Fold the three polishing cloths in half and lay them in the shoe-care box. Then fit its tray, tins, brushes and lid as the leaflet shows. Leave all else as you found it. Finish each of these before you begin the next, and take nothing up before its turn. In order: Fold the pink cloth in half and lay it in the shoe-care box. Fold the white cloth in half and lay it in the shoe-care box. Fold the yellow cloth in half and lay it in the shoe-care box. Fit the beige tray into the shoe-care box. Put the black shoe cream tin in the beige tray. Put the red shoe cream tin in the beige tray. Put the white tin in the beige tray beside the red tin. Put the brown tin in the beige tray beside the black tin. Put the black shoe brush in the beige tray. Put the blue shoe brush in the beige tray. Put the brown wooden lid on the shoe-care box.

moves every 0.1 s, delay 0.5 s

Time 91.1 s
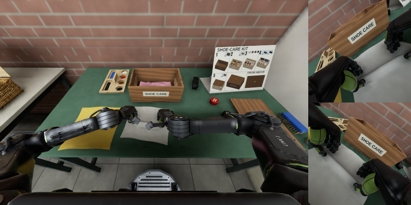C549 R508628325485598509489489599025t515527624i521567625m504567625r488568622l472570609e595585296 L472628329515599506483509402017t515469624i521437625m504436625r488436622l472434610e388591276 E500549

R501501505
R501501506t500503500
R501501506t500505499
R501501506t500506499
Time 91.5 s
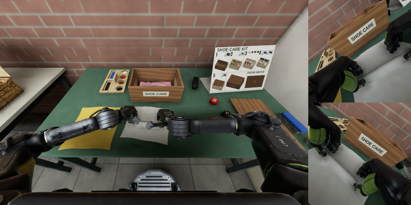C549 R508628326485598509489489599027t515525625i521567625m504567625r488568622l472570609e595585296 L472628329515599506483509402018t515470624i521437625m504436625r488436622l472434610e388591277 E500549

R501501505t499507499
R501501505t499506499
R501501505t499506499
R501501506
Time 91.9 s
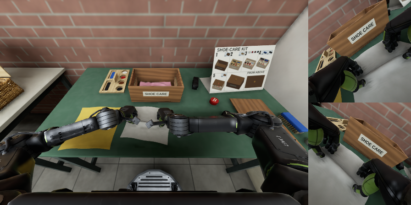C549 R508628328485598510489489599030t515522625i521567625m504567625r488568622l472570609e595585297 L472628329515599506483509402018t515470624i521437625m504436625r488436622l472434610e388591277 E500549

Lt500504500
hold
hold
Rt499504500
